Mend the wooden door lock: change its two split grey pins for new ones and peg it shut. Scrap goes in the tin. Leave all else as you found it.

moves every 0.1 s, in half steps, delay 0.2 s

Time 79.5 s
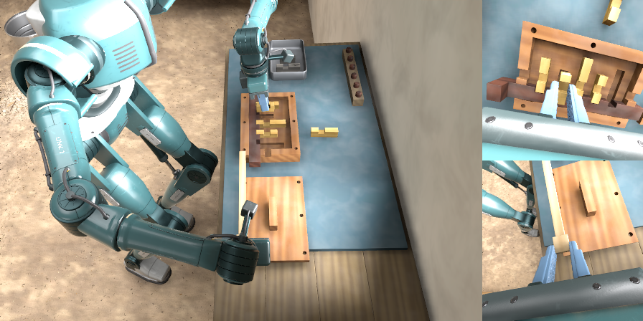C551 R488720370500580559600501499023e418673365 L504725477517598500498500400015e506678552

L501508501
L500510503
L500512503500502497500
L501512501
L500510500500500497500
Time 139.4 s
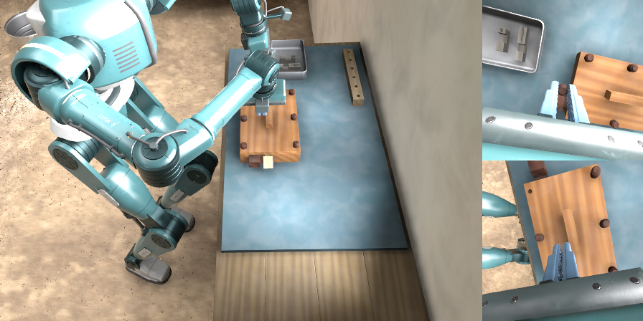C551 R502713462500594534600500499003e451670389 L500715499526596499497500400016e502670573

L465524478
L486514491
hold
hold
hold
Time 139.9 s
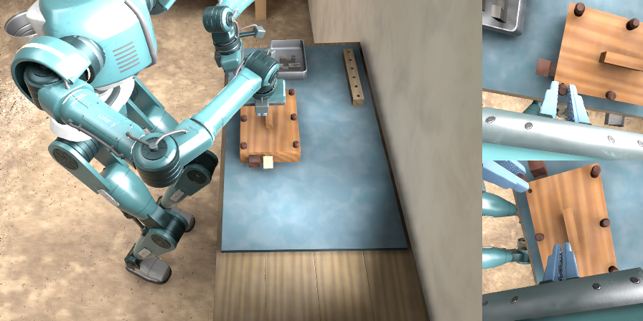C551 R502714462500594534600500499003e451670389 L491719494526597499497500400016e505674564

L500512500
L500526497
L500532497
L500528500
L500518500
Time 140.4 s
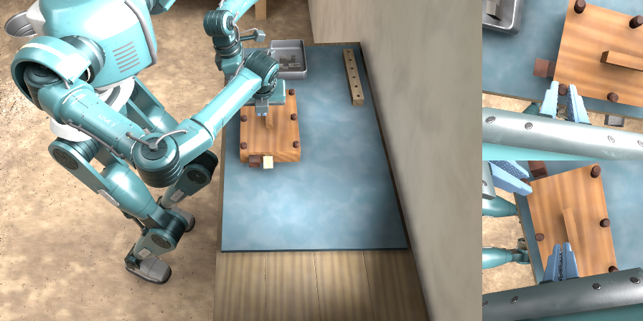C551 R502713462500594534600500499003e451670389 L491724493526597499497500400016e504676564

hold
hold
L500500500
hold
hold
hold
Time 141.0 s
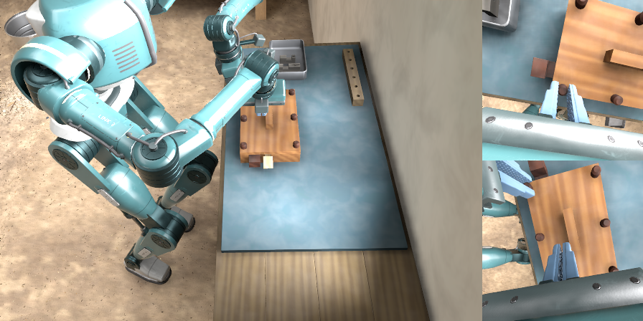C551 R502714462500594534600500499003e451670389 L491725493526597499497500400016e504677564

L500500500500500500512
hold
hold
hold
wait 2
L500500500500500500533
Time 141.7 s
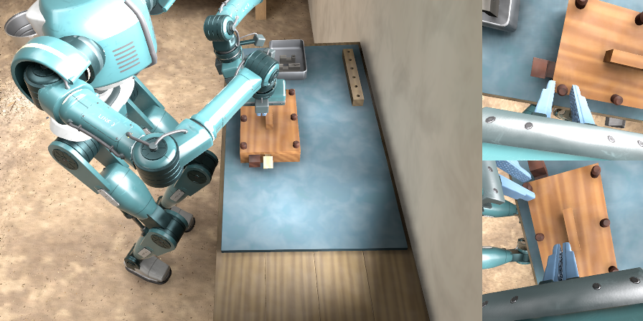C551 R502714462500594534600500499003e451670389 L491725493526597499497500400028e504677564

L500490500
L501476501
L507470517
R501500501 L516472539500500503500
R496494517 L523472568501500507500
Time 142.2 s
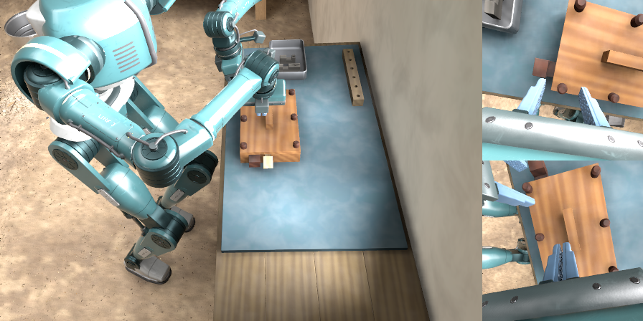C551 R502714462500594534600500499003e451670389 L491721495526597499497500400061e504675566

R488488537 L527472591501498507500
R477490568 L525474601501498507500
R469498594501500499500 L521478602501500507500
R462510608 L515486583500500506500
R464516607 L505496557501500504500
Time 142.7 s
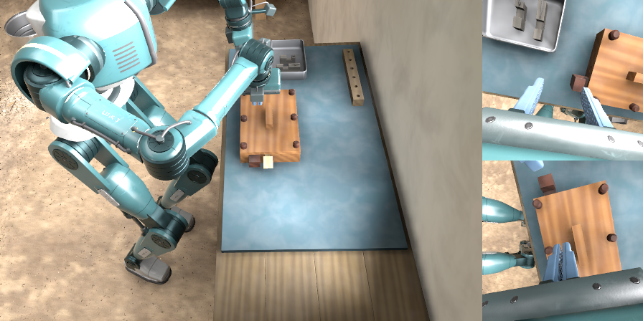C551 R497712476500594534600500499003e456670395 L498714518520598499498500400061e490669593

R471522585 L502500530
R481522554
R491516526
R497506508
hold
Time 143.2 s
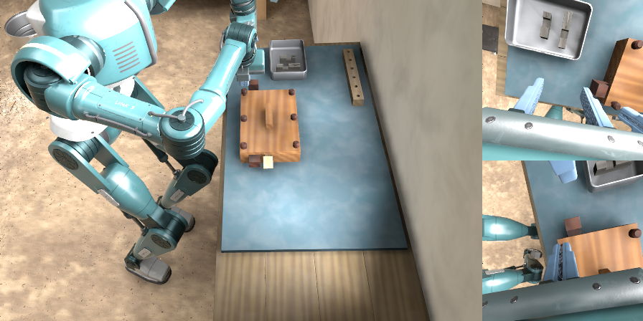C551 R491717495501594534600500499003e462672407 L499713526518598500497500400061e483667601

hold
R501514499500502500500
R500526500
R500530500
R500528500501500501500
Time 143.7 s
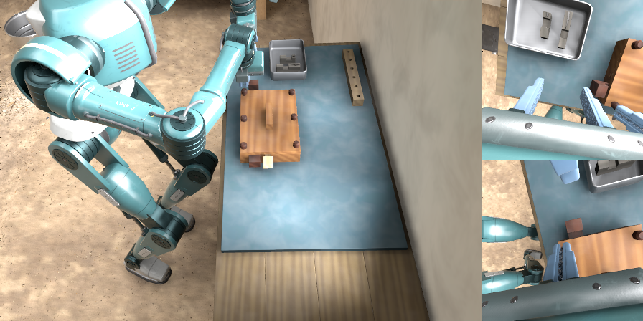C551 R491720495501594534600500498003e461673407 L499713526518598500498500400061e483667601

R500536497
R500540497
R500532500
hold
hold
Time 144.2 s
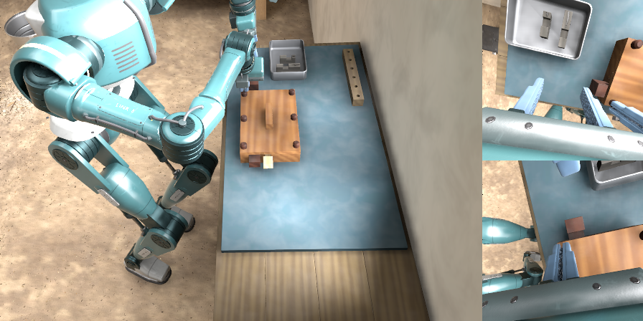C551 R491723495501593536600500498003e461675407 L498713526518598500497501400061e483667601

R501510499
R501488499497500503540
R502470493499500501540
R498460480500500500540
R498468449501500499540
R499476418503500500537
